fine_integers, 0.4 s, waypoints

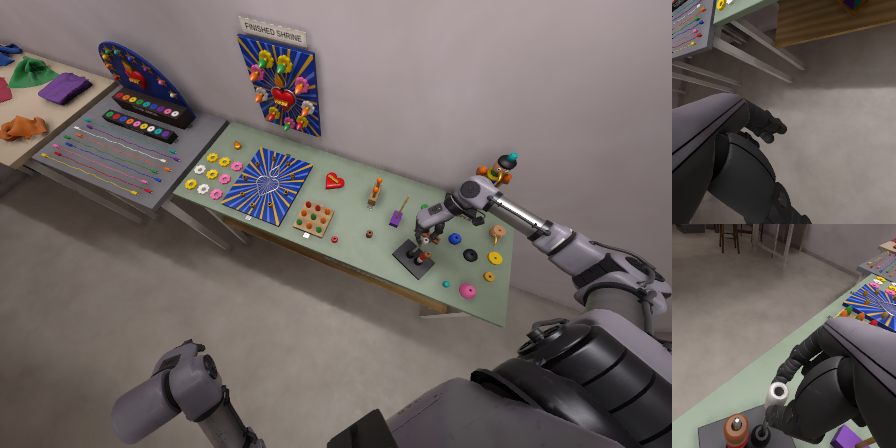R 303 -413 173, -34 14 -93, 48 88 -5, 6, tips 15 32 124, 22 60 125, 5 45 63, -12 43 55, -28 40 50. L 276 328 225, -34 28 -90, -93 1 36, 96, tips 15 12 123, 26 -105 124, 5 -106 125, -16 -106 122, -40 -102 103. Base. Head -28 66. Camera 213 -28 887, 36 -19 -91, -47 -88 0
30296,-41347,17324,-6912,-26771,-645,567,1495,3157,12398,2157,5960,12491,500,4489,6303,-1178,4290,5543,-2778,4028,5042,27620,32818,22532,20488,-21905,-6883,9600,1501,1202,12307,2592,-10545,12443,500,-10622,12529,-1612,-10634,12168,-3973,-10203,10318,0,0,0,-4870,11502

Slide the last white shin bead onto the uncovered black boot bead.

30357,-41230,16747,-6802,-26792,-628,0,1807,4561,11991,2063,4737,12037,500,4491,6294,-1168,4294,5536,-2757,4036,5036,27615,32864,22542,20489,-21905,-6889,9600,1500,1197,12309,2592,-10541,12444,500,-10618,12530,-1612,-10633,12168,-3972,-10201,10319,20,12,-1,-4867,11503
